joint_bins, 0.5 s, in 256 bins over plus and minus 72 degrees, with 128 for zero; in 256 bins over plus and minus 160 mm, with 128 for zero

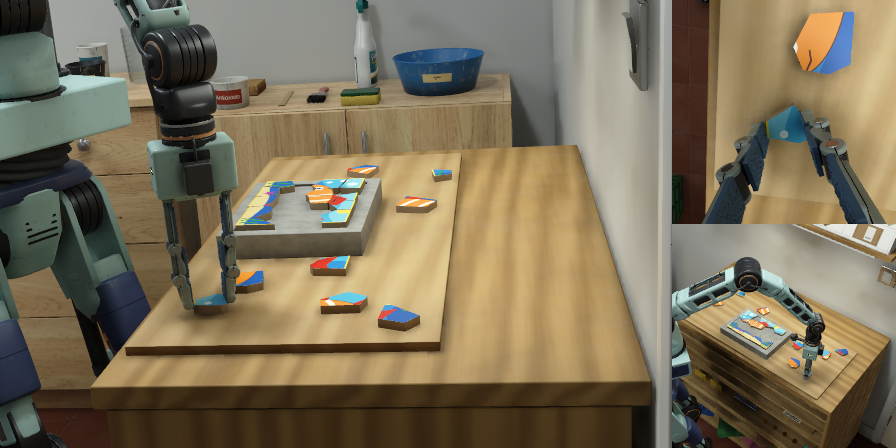R joints 19 53 3 84 -4 43 22, 580 -162 45, 0 0 -100, 59 81 0, 38. Torso joints 413. Base. Camera 1510 -1038 491, -61 74 -29, 78 62 -7

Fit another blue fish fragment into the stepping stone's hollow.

125 112 138 140 119 133 101 2 128 128 128 128
